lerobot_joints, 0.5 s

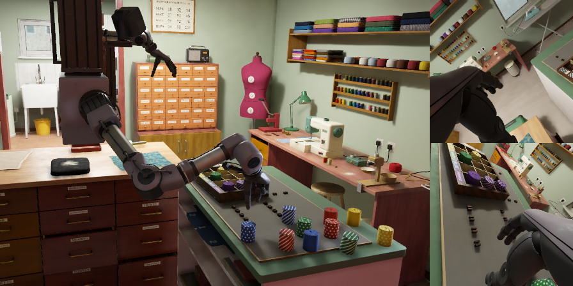R joints 27 48 88 74 -89 -42, 530 -482 1010, 0 0 -100, 69 72 0, 58, tips 15 10 124, 24 83 125, 5 83 125, -11 40 66, -27 37 59. L joints 18 138 119 125 -51 25, 416 414 1378, 0 0 -100, -100 0 0, 96, tips 15 12 123, 26 -105 124, 5 -106 125, -16 -106 122, -40 -102 103. Torso joints 803. Base. Camera -53 -1673 1545, 34 91 -24, 94 -34 3
{"right_j1.pos": 27.0, "right_j2.pos": 48.4, "right_j3.pos": 87.8, "right_j4.pos": 74.2, "right_j5.pos": -88.8, "right_j6.pos": -42.3, "right_grip.pos": 60, "right_thumb_x.pos": 14.5, "right_thumb_y.pos": 10.2, "right_thumb_z.pos": 124.1, "right_index_x.pos": 23.8, "right_index_y.pos": 83.0, "right_index_z.pos": 124.8, "right_middle_x.pos": 5.0, "right_middle_y.pos": 83.4, "right_middle_z.pos": 125.3, "right_ring_x.pos": -11.3, "right_ring_y.pos": 40.1, "right_ring_z.pos": 66.2, "right_little_x.pos": -27.0, "right_little_y.pos": 37.3, "right_little_z.pos": 59.5, "left_j1.pos": 17.8, "left_j2.pos": 137.6, "left_j3.pos": 118.8, "left_j4.pos": 125.4, "left_j5.pos": -51.3, "left_j6.pos": 24.6, "left_grip.pos": 100, "left_thumb_x.pos": 15.0, "left_thumb_y.pos": 12.0, "left_thumb_z.pos": 123.1, "left_index_x.pos": 25.9, "left_index_y.pos": -105.4, "left_index_z.pos": 124.4, "left_middle_x.pos": 5.0, "left_middle_y.pos": -106.2, "left_middle_z.pos": 125.3, "left_ring_x.pos": -16.1, "left_ring_y.pos": -106.3, "left_ring_z.pos": 121.7, "left_little_x.pos": -39.7, "left_little_y.pos": -102.0, "left_little_z.pos": 103.2, "t1.pos": 802.6, "forward.pos": 0.0, "left.pos": 0.0, "turn_left.pos": 0.0}

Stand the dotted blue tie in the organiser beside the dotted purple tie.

{"right_j1.pos": 21.0, "right_j2.pos": 60.7, "right_j3.pos": 79.8, "right_j4.pos": 87.6, "right_j5.pos": -83.3, "right_j6.pos": -52.2, "right_grip.pos": 61, "right_thumb_x.pos": 14.6, "right_thumb_y.pos": 10.0, "right_thumb_z.pos": 124.1, "right_index_x.pos": 23.8, "right_index_y.pos": 83.0, "right_index_z.pos": 124.8, "right_middle_x.pos": 5.0, "right_middle_y.pos": 83.5, "right_middle_z.pos": 125.3, "right_ring_x.pos": -11.3, "right_ring_y.pos": 40.1, "right_ring_z.pos": 66.3, "right_little_x.pos": -27.3, "right_little_y.pos": 37.2, "right_little_z.pos": 58.7, "left_j1.pos": 17.7, "left_j2.pos": 137.7, "left_j3.pos": 118.8, "left_j4.pos": 125.5, "left_j5.pos": -51.2, "left_j6.pos": 24.6, "left_grip.pos": 100, "left_thumb_x.pos": 15.0, "left_thumb_y.pos": 12.0, "left_thumb_z.pos": 123.1, "left_index_x.pos": 25.9, "left_index_y.pos": -105.4, "left_index_z.pos": 124.4, "left_middle_x.pos": 5.0, "left_middle_y.pos": -106.2, "left_middle_z.pos": 125.3, "left_ring_x.pos": -16.1, "left_ring_y.pos": -106.3, "left_ring_z.pos": 121.7, "left_little_x.pos": -39.7, "left_little_y.pos": -102.0, "left_little_z.pos": 103.2, "t1.pos": 802.6, "forward.pos": -0.1, "left.pos": 0.0, "turn_left.pos": 0.0}
